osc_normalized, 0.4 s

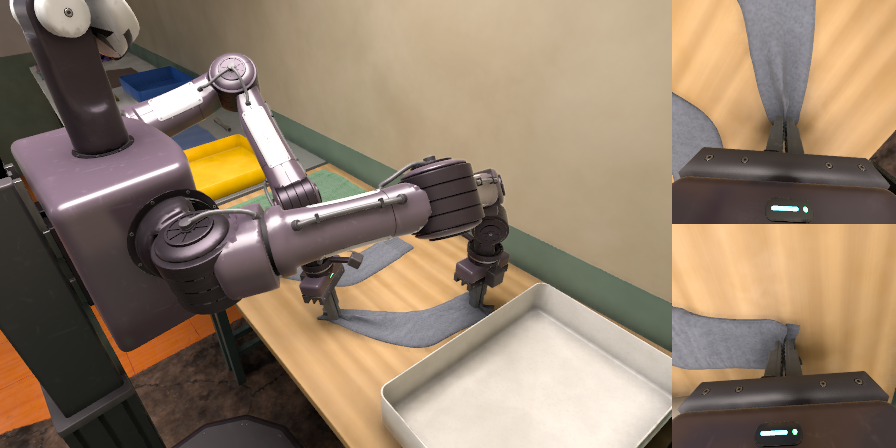R 597 -306 16, 0 0 -100, 99 -17 0, 3. L 348 -110 17, 8 -18 -98, -91 -42 0, 3. Base. Camera -54 -640 708, 52 64 -57, 75 -66 -6

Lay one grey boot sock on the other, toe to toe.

[0.040, 0.122, 0.319, 0.001, -0.003, 0.005, 1.00, 0.098, 0.110, 0.317, 0.032, 0.011, -0.002, 1.00, 0.000, 0.000, 0.000]
